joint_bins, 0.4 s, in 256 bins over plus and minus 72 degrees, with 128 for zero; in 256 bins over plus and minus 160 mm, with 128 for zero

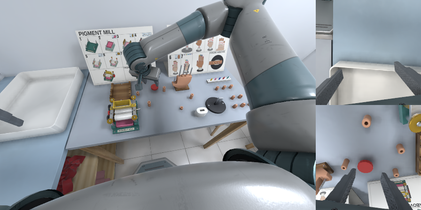R joints 105 16 -106 118 -106 91 -50, 578 -61 77, 43 -22 -87, 46 89 0, 62. L joints 109 93 -90 124 -79 106 -136, 373 526 146, 0 -1 -100, -20 98 -1, 128. Torso joints 605. Camera 125 -11 500, 56 -11 -82, -19 -98 0

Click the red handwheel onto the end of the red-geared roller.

127 127 126 128 125 130 131 123 128 128 128 128 128 128 128 254 128
